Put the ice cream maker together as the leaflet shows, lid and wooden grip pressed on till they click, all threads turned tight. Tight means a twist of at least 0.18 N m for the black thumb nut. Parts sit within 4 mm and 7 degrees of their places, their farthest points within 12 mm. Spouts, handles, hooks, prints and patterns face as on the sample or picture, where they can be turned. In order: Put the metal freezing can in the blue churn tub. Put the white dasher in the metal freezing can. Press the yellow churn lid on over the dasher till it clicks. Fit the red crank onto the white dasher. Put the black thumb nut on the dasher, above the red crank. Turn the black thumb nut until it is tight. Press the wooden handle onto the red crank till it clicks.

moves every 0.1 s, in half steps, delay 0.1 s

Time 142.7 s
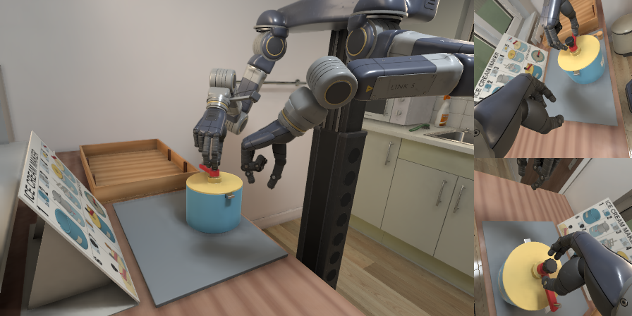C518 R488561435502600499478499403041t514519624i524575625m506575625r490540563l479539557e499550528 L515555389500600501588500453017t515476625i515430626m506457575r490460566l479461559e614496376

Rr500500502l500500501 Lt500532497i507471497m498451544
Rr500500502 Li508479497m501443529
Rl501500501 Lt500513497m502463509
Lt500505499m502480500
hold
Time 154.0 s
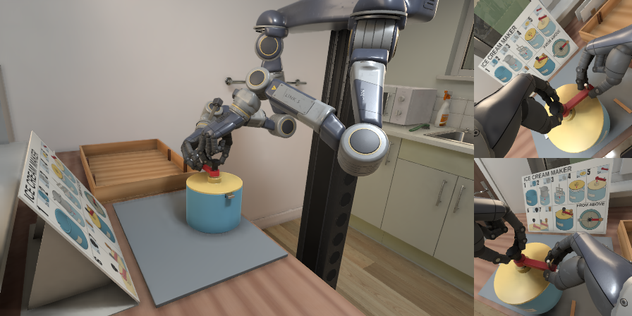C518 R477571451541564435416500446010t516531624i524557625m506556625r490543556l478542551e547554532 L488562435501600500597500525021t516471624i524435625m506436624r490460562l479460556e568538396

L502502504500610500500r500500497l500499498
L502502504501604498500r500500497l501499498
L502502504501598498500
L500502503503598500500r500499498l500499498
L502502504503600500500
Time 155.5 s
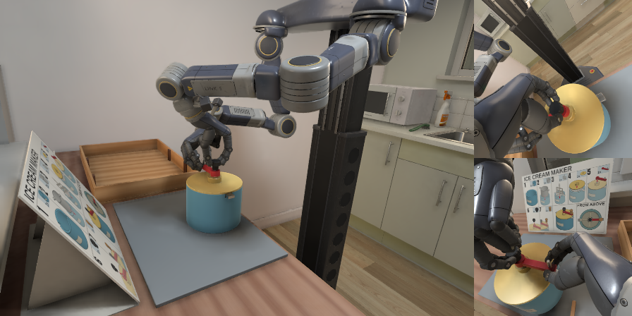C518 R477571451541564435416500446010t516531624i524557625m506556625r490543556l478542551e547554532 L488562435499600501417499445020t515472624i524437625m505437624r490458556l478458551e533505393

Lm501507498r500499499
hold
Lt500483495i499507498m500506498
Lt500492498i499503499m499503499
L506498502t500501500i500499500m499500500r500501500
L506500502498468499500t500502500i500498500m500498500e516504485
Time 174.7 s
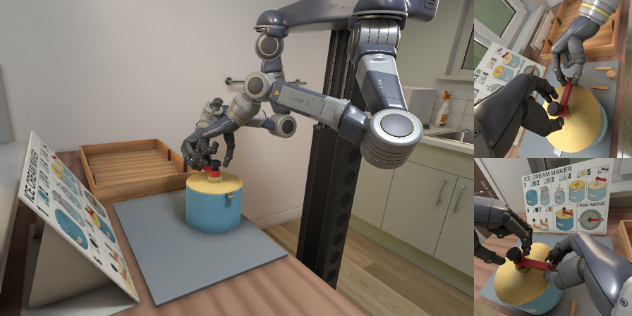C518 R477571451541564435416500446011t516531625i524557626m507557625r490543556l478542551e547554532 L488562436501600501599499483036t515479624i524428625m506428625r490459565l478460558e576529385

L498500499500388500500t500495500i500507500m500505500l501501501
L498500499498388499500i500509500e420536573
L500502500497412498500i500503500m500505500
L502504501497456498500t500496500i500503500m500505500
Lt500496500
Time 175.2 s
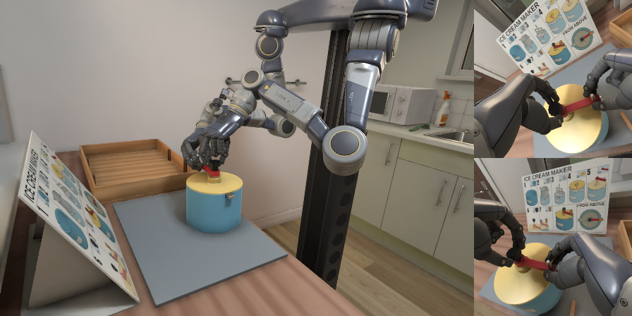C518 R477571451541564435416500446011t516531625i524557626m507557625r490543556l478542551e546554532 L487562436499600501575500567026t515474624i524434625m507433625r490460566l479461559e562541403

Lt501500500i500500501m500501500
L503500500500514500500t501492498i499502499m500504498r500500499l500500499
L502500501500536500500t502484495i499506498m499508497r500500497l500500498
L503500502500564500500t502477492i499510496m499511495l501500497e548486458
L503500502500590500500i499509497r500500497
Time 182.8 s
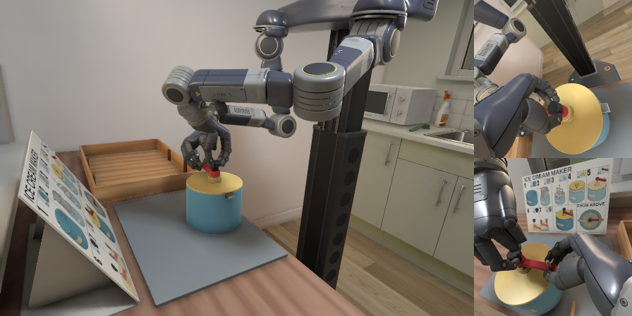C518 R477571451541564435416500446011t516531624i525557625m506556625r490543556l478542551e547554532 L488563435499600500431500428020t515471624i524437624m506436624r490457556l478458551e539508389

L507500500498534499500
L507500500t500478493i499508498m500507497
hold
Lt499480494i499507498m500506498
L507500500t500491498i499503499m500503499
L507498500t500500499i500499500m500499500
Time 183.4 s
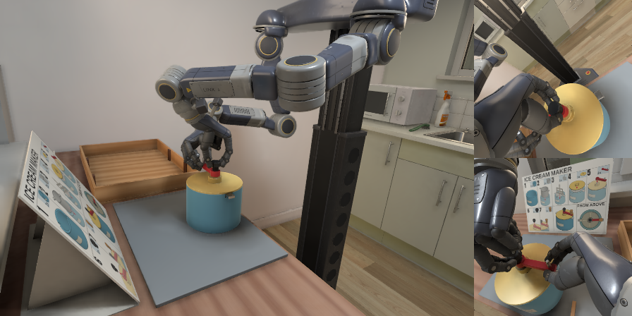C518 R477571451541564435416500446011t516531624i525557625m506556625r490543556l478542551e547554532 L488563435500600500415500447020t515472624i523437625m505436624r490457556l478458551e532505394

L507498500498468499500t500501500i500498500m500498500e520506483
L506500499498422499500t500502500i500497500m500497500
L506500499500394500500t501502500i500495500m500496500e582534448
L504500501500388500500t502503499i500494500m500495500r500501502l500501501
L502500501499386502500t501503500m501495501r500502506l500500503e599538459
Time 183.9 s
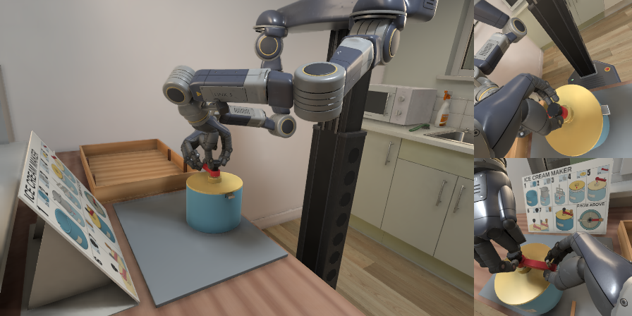C518 R477571451541564435416500446010t516531624i525557626m506557625r490543556l478542551e547554532 L489563436500600500448500415028t515477624i523434625m505434624r490457556l478458551e542509387

L499500502499386502500i500496501m501496501r500502504l500501504
L499498502500390500500t499500501r500503504l501503504
L499498502502392501500r500502504l501502505e587526486
L500500503500396500500e575540505
L500500503500398500500e558556525
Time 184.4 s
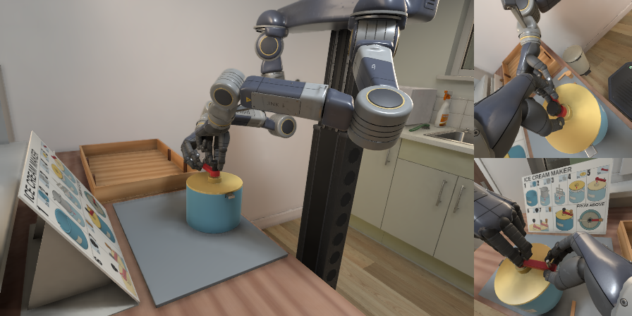C518 R477571451541564435416500446010t516532624i525557626m506557625r490543556l478542551e546554532 L489563436501600499547499412036t515479625i523428626m506428625r490461562l479461557e568518380

L499498504500398500500r500500502l500500501
L498498503499398502500r500499501l500500501
L497498500499398502500r500499501
L497498500500394500500r500499501
L498500499498390499500t500494500i500506500m500505500
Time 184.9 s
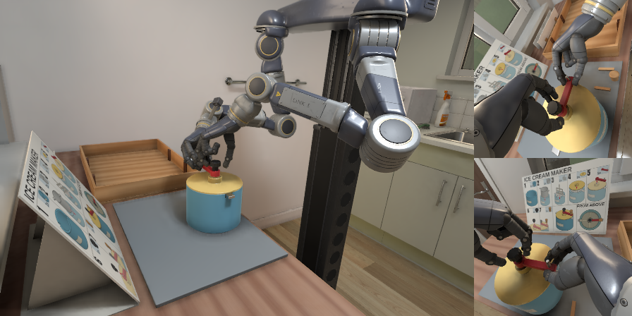C518 R477571451541564435416500446010t516532624i525557626m506557625r490543556l478542551e546554532 L488563436500600501599500487036t515479625i523428626m506428625r490460565l478461559e576534389

L498502499498388499500e427538570
L501502498498400499500t500494500i500506500m500505500
L501502498497442498500t500495500i500505500m500505500
Rt499515496i498492498 Lt501492498i500504499m500504499r500500499
Lt502483495i499508497m500507497r500500497l501500497
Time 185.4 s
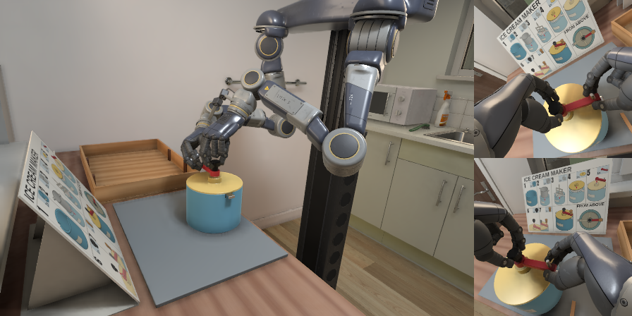C518 R477571452541564435416500446010t516532624i525557626m506557625r490543556l478542551e546554532 L488563436500600501574500567024t514473625i523434626m506434625r490460566l478461560e562543405

L503502500500514500500t503479493i499509497m499508496
L502502501500556500500t503482494r500500497e545490466
L503500502500594500500t502481494i499510497m500509497r500500497l501500497
L503502502500610500500t501479493i498511497m500509497e568462431
L502502504500610500500t500477492i498513496m500510496r499500497
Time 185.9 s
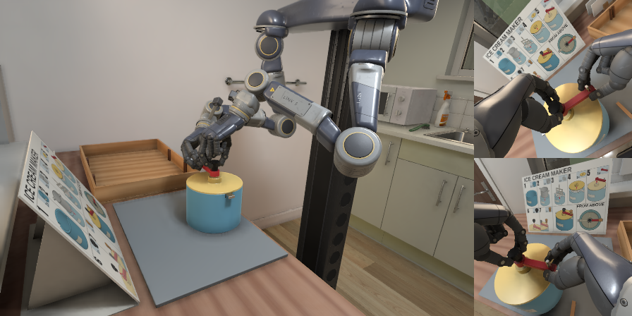C518 R477571452541564435416499446010t516531624i524557626m506556625r490543556l478542551e546554532 L488563436500600500593500535021t517471624i524435625m506435624r491460562l479461556e570541399

L504502505500606500500t500478492r499500497l500500498
L502502504501596498500i499512497m500509497l500500498
L502500504503560500500t497479493r500499498
L504500508502524501500t492480493i499514496m501506498r500499498l500499498
Rt499516495i498494497m500495498 Lt489480493
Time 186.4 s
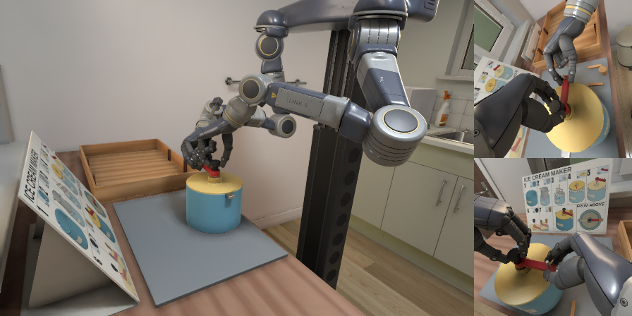C518 R477571451541564435416500446010t516531625i524556626m506556625r490543556l478542551e546554532 L488563435500600500589500454019t523470624i523434626m505438624r490460558l479461553e576527383

Lt488482494i499512496m501504498r500499499
L504502508501506498500t488480493i499514496m501506498r500498499l500499500
L506502509500530497500t490470487i498520493m500511495
L506502509500554497500t490467486i498521493m500512495l500499500
L507502508500566497500t489467485i497521492
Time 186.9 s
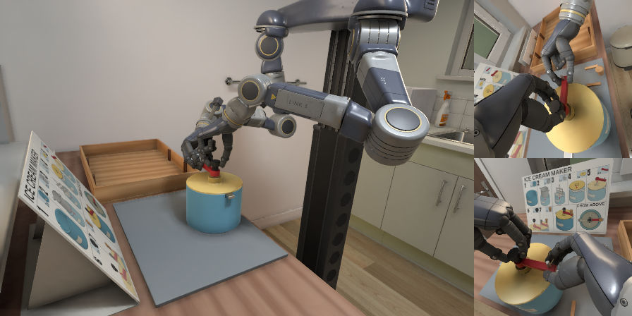C518 R477571452541564435416500446011t516530625i523556625m506555625r490543556l478542551e546554532 L488563435499600500584500445018t523469624i524434626m505438624r490458556l478459552e576525383

L507502508501566498500t488468485m501513494l500499499
L507502508501544498500t485469485
hold
L509500509
hold
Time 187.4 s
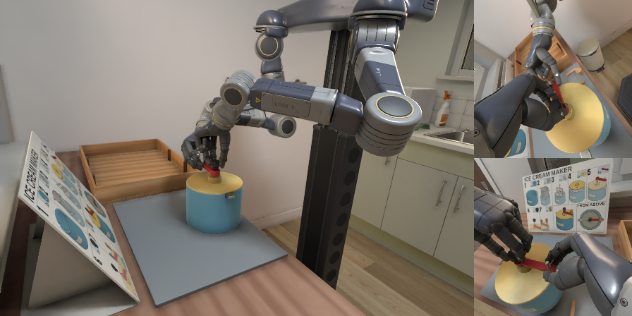C518 R477571452541564435416500446011t516530625i523555625m506555625r490543556l478542551e547554532 L488563435499600500556501417015t527467623i523434625m504439624r490457556l478458551e570521381

Rt498517495i500495499 Lt488476490i499517494m501508496
Lt494492498i500506499m501503499
Lt500501500i500499500m500499500
Lt499502500i499498500m500498500
Lt498503500i499497500m500496500
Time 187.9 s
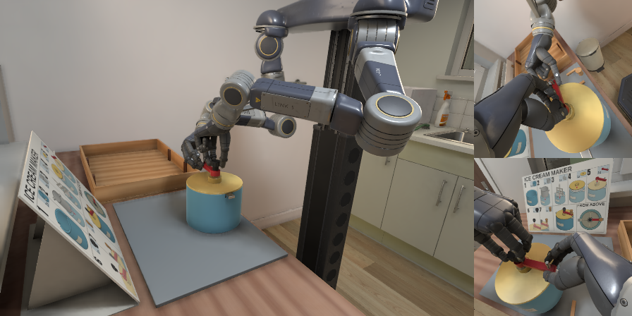C518 R477571452541564435416500446011t515530625i525555626m506555625r490543556l478542551e547554532 L488563435499600500556501417017t529468623i523433626m504438624r490457556l478458551e570521381

Lt498504500i500496500m500496500
Lt493513501i501492500m501489501r500500503l500502503
Lt491511501i501495500m502488501r500501504l500501503
Lt491508501m503491501r500502507l501502506
Lt493502500m502498500r500501504l501500504
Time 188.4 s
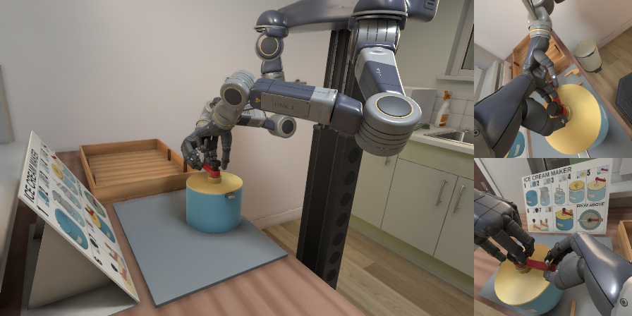C518 R477571451541564435416500446011t516531624i525557626m507557626r490543556l478542551e546554532 L489563436500600500554500416039t521479624i523425626m505425625r490458559l478459553e570521381

Rt499512497i498495498m499496498 Lt496501500r499499503l500500503
Rt500504499i499498499m500498499 Lr500500502l500500502
R503502500t500499500i500501500m500501500 L502498501r500500502
Rt500497500i500502500m500502500 Lt499500500
Rt499497500i500503500m500503500 Lr500501501l500500501
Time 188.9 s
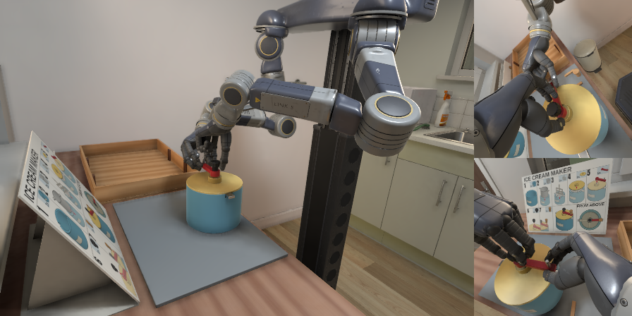C518 R477571451541564435416500446013t516530625i525558626m507558626r490543556l478542551e546554532 L489563436500600500554500416041t516481624i523425626m506425625r490459564l478460558e570521381

Rt499496500i500504500m500504500 Lr500501501
Rt499491500i500512500m500512500r500498504l500498504
Rt500495500r500499504l500499503 Lr500500501l501501501
R500498503t500498500r500498507l501498506
R500498503i499502500r500500504l500500503
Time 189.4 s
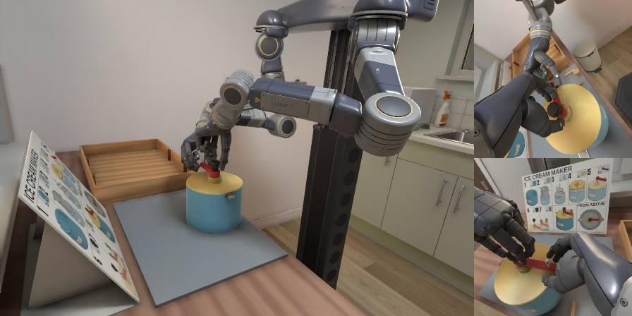C518 R477571451541564435416500446033t515522625i525570626m506569626r490542559l478541554e546554532 L489563436500600500554500416041t515481624i523425626m506425625r490460566l479461559e570521381

R500492503r500500504l500500503 L502494501
R502470501r500500502l500500502 L504468498500498500500e495480489
R504448505502500501500r500500502 L509446487500494500500
R506442519511500505500 L527452456500484500500
R509454536521500513500t500496500i500504500m500504500r500499501l501500501 L544468426500474500500
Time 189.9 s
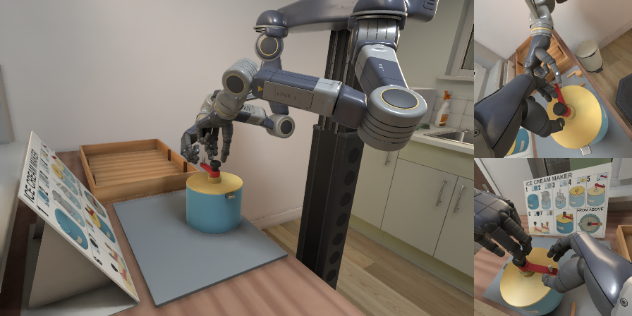C518 R477564452541566436416500446033t515523625i524571626m506571626r490541564l478540558e545555533 L490555433500600500557500418041t515481624i523425626m506425625r490460566l479461560e570518379

R515484551527500517500t500495500i500505500m500505500r500499501 L553486410500472500500e594498494
R518512560529500518500 L555500407500472500500e595500502
R517524565530498520500r500500501l500499501e550486489 L554506408498472499500e591504512
R516530563530498520500 L552506409498472499500e581506517
R514536559529498518500 L552506409498472499500e576502521
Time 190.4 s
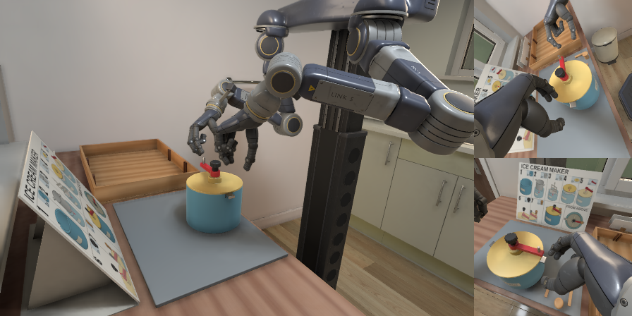C518 R480564467528585456416500446042t515519625i524575626m506576626r490540566l479539559e552552532 L504554409500600500577500436041t515481624i523425626m506425625r490460566l479461560e594518378

R514542552530500517500e551478512 L549506412500474500500e568502522
R513554539531500518500e543480526 L543504427500478500500e550500519
R508564526530500520500 L530502448498484499500
R503570512530500520500 L516500475498492499500
R503570502529500518500 L505500494
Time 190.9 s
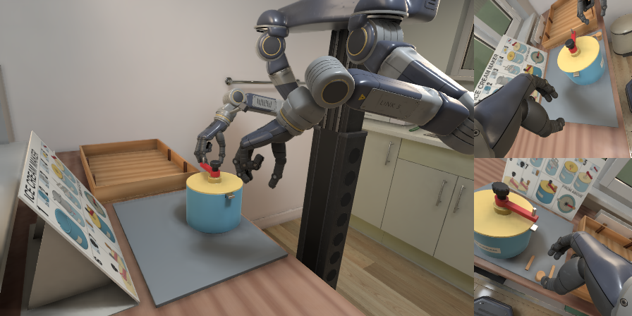C518 R483579479512598482416500446042t515518625i524575626m506576626r490540566l478539560e565546535 L515555389500600500588500453041t515481624i523425626m506425625r490460566l479461560e611519384

R504564498525500516500 L499500502
R504552498519500514500
R503528500511500508500e501500508
hold
hold
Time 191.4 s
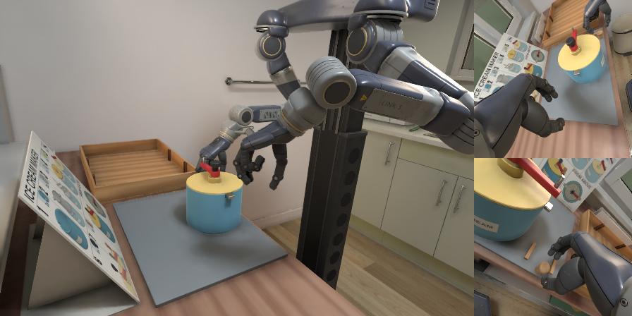C518 R483592479501600500416500446042t515518625i524575626m506576626r490540566l478539560e569544537 L515555388500600500588500453041t515481624i523425626m506425625r490460566l479461560e611519384

hold
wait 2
R498500503
L499498504
hold
hold
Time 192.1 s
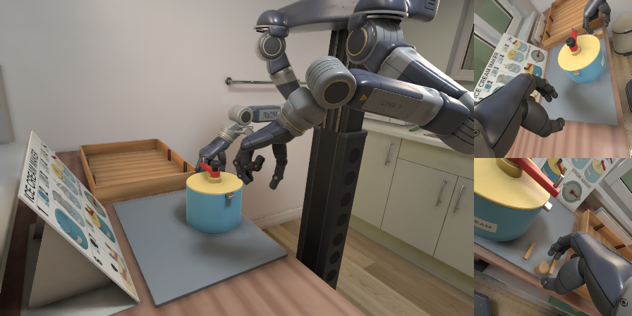C518 R483592479501600500416500446042t515518625i524575626m506576626r490540566l478539560e568545537 L515555389500600500588500453041t515481624i523425626m506425625r490460566l479461560e611519384

R500502503
R503514502500498503500
R504528501
R503536502 L500500503
R500532503
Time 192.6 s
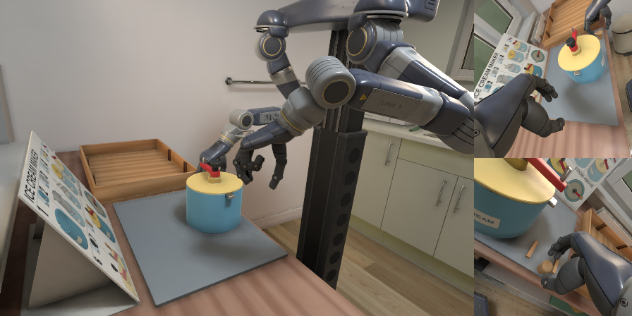C518 R483596479499600500416500445042t515518625i524575626m506576626r490540566l478539560e569544538 L515555389500600500588500453041t515481624i523425626m506425625r490460566l479461560e611519384

R500524500
R502514501t500505500i500494500m500495500
R500508503t500513500i500486500m500487500
R500504503t500513500i500486500m500487500
Rt500512499i500489499m500487499
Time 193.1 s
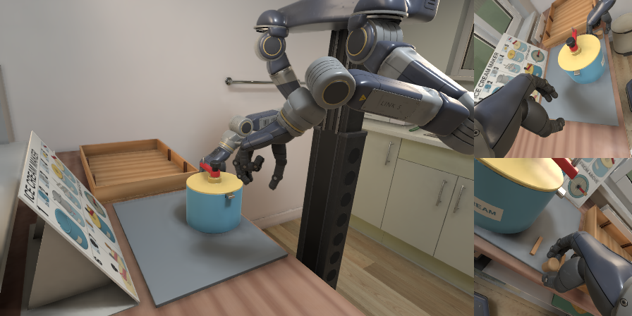C518 R483601479500600500416500445026t515526625i524567626m506568626r490540566l478539560e568544538 L515555389500600500588500453041t515481624i523425626m506425625r490460566l479461560e611519384

R500500503t500504499i500493499m500493499
Rt500500499i500497499m500499499
Rt500505499i499497499m500498499r500500499l500500499
R500500503t501511497i499496498m500497498r500500497l501500497
hold
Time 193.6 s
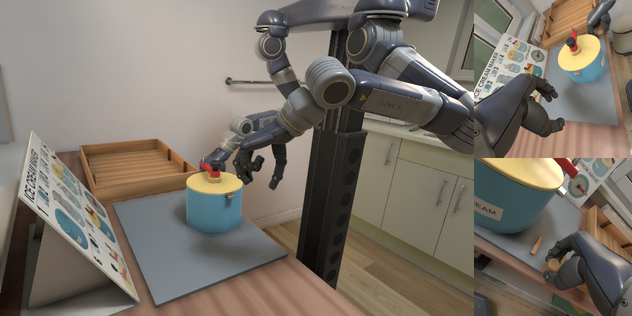C518 R483601479499600500416500445015t515531624i524560625m507561625r490540566l478539559e568544538 L515555389500600500588500453041t515481624i523425626m506425625r490460566l479461560e611519384

R500498503t501507498i499496499r500500497l501501497
R500486503r500500497l501501497
R500472503
R502448501r500500497l500500498
R500426500r500500497l500500498
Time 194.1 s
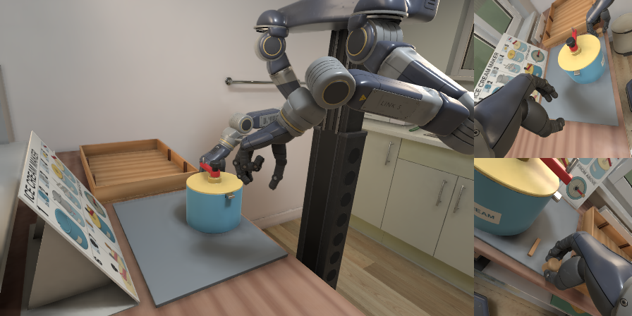C518 R483597479499600500416500446014t515532624i524560626m507561625r490540561l479540555e569544538 L515555389500600500588500453041t515481624i523425626m506425625r490460566l479461560e611519384

R500412497
R497404490
R495404476t501507498r500501498l500501499
R494410464t501508498i499495499
R493428458t501509497i499494498m499496498l500501499
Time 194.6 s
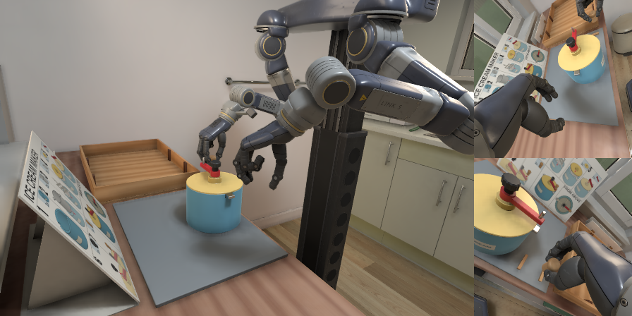C518 R482573474499600500416499445014t515532624i524560626m507561625r490541558l479540553e561549537 L515555389500600500588500453041t515481624i523425626m506425625r490460566l479461560e611519384

R492444457t501510497m499495498r499501499l500501499
R493454455l500501499
R493462453r499501499
R490464446r500501499
R490470443e371476460
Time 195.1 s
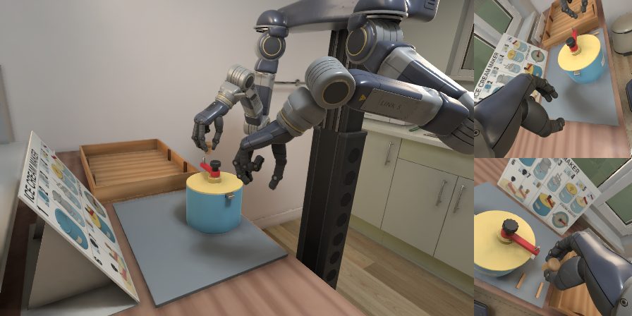C518 R480559461499600501416500445013t515532624i524559625m506561625r490542556l478542551e522556536 L515555389500600500588500453041t515481624i523425626m506425625r490460566l479461560e611519384

R492488450
R496504465t500506499i499496499m500498500
R498504486r500501500
hold
hold
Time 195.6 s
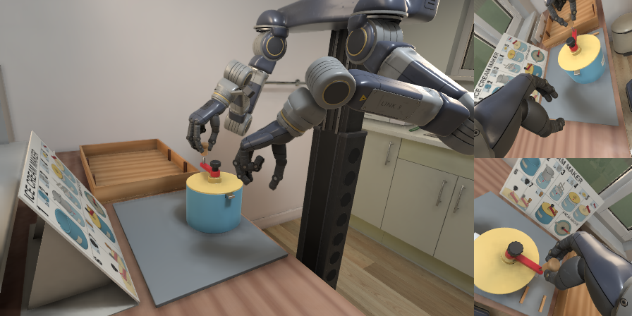C518 R478557451500600501416500445014t515532624i524560626m506561626r490543556l478542551e503552529 L515555389500600500588500453041t515481624i523425626m506425625r490460566l479461560e611519384

R500500503
R500500503499500502500
R502500501494500508500
R503500502493500510500
R503500502495500506500
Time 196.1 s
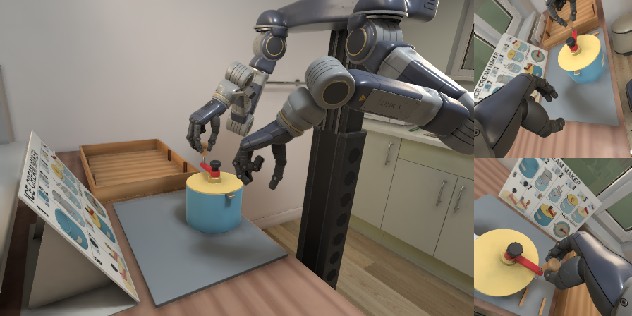C518 R478557451496600498416496446014t515532624i523560626m506561626r490543556l478542551e505553530 L515555389500600500588500453041t515481624i523425626m506425625r490460566l479461560e611519384

hold
R500498503
hold
R500502503
R500508503
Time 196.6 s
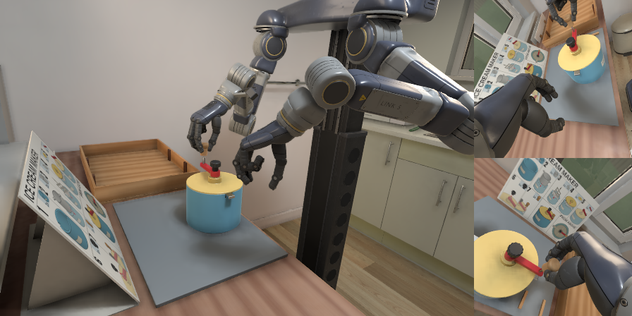C518 R478557451494600497416493446014t515532624i523560626m506561626r490543556l478542551e507554531 L515555389500600500588500453041t515481624i523425626m506425625r490460566l479461560e611519384

R500512503503500500500
R500512503
R502514501500500500500
R500514503
R500514503
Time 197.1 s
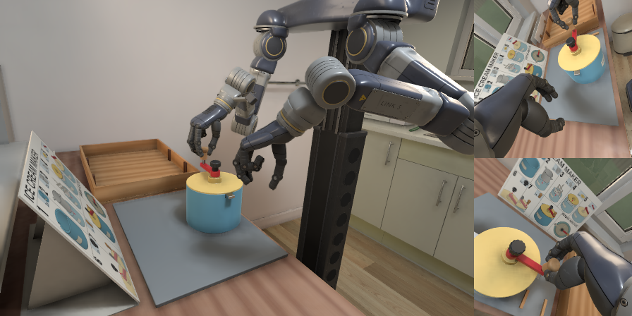C518 R478561451495600498416494446014t515532624i523560626m506561626r490543556l478542551e509554532 L515555389500600500588500453041t515481624i523425626m506425625r490460566l479461560e611519384

R500514503
R500512503
hold
hold
R502502504
